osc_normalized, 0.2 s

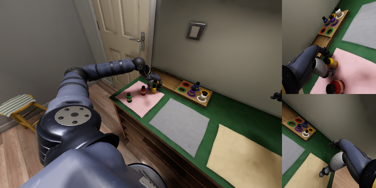R 520 -150 256, 0 0 -100, 100 10 0, 96, tips 15 -12 123, 21 106 124, 4 106 125, -13 107 122, -28 104 102. L 534 316 45, 0 0 -100, -88 48 0, 48, tips 15 -15 124, 24 -79 125, 7 -78 125, -10 -40 66, -21 -39 60. Base. Camera 110 54 490, 52 47 -72, 67 -74 0

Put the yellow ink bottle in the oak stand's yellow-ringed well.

[0.000, 0.000, 0.000, 0.000, 0.000, 0.000, -1.00, 0.000, 0.000, 0.000, 0.000, 0.000, 0.000, 0.000, 0.000, 0.000, 0.000, 0.000, 0.000, 0.000, 0.000, 0.000, 0.000, 0.000, 0.000, 0.000, 0.000, 0.000, 0.16, 0.000, -0.027, 0.000, 0.000, 0.028, 0.000, 0.000, 0.032, 0.000, 0.000, 0.000, 0.000, 0.000, 0.000, 0.000, 0.000, 0.000, 0.000]
